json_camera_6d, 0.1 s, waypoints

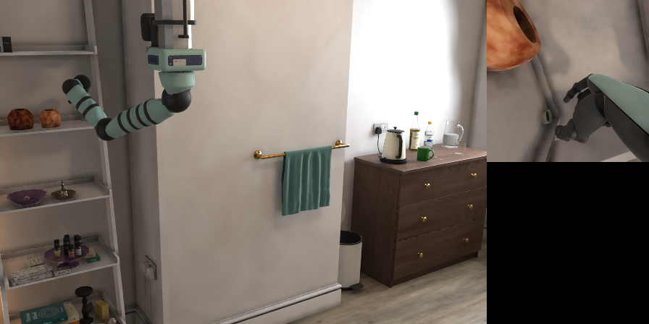R -789 -274 2458, 12 57 81, -76 -47 44, 30, tips 15 15 124, 23 78 126, 5 44 75, -11 40 66, -27 37 60. Base. Camera 1703, 1 -97 -25
{"arm": {"position": [-0.789, -0.274, 2.458], "rotation": [-0.636, 0.671, -0.382, -0.763, -0.469, 0.445], "gripper": 0.030, "thumb": [0.015, 0.015, 0.124], "index": [0.023, 0.078, 0.126], "middle": [0.005, 0.044, 0.075], "ring": [-0.011, 0.040, 0.066], "little": [-0.027, 0.037, 0.060]}, "base": [0.000, 0.000, 0.000]}

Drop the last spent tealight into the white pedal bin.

{"arm": {"position": [-0.777, -0.278, 2.494], "rotation": [-0.476, 0.816, -0.330, -0.821, -0.278, 0.498], "gripper": 0.030, "thumb": [0.015, 0.015, 0.124], "index": [0.023, 0.078, 0.126], "middle": [0.005, 0.044, 0.075], "ring": [-0.011, 0.041, 0.065], "little": [-0.027, 0.037, 0.060]}, "base": [0.000, 0.000, 0.000]}
